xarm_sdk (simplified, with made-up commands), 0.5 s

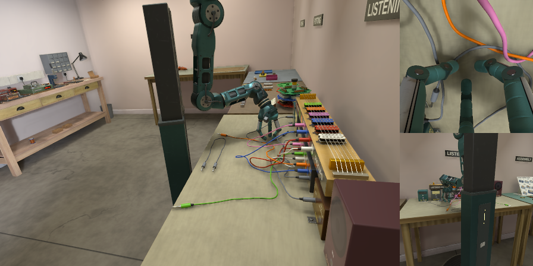R 338 -6 23, 7 -3 -100, -59 81 -6, 28, tips 0 -22 152, 20 12 153, -19 11 153. Base. Camera -30 -1035 505, 3 92 -38, 99 -7 -10
arm.set_servo_cartesian([337.6, -6.3, 23.4, -176.4, 2.4, -143.7])
arm.set_gripper_position(163)
arm.move_thumb(0.0, -22.4, 152.5)
arm.move_index(19.9, 11.5, 153.0)
arm.move_middle(-19.1, 11.0, 152.5)
base.move(0.0, 0.0, 0.0)

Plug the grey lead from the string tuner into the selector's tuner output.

arm.set_servo_cartesian([360.6, -17.0, 15.0, -176.1, 2.7, -143.9])
arm.move_thumb(0.0, -22.5, 152.5)
arm.move_index(19.5, 11.6, 152.9)
arm.move_middle(-18.5, 11.0, 152.7)
